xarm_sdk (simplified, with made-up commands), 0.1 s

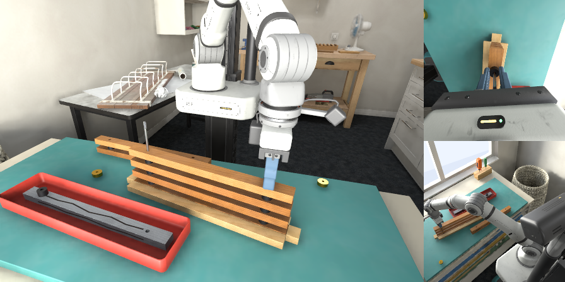R 639 344 150, 1 0 -100, 100 8 1, 20. Base. Camera 1041 370 429, -84 -30 -45, -34 94 1
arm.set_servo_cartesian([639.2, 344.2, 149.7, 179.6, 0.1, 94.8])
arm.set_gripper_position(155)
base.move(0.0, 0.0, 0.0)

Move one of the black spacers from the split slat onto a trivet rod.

arm.set_servo_cartesian([639.5, 344.5, 149.6, 179.6, 0.1, 94.8])
arm.set_gripper_position(278)
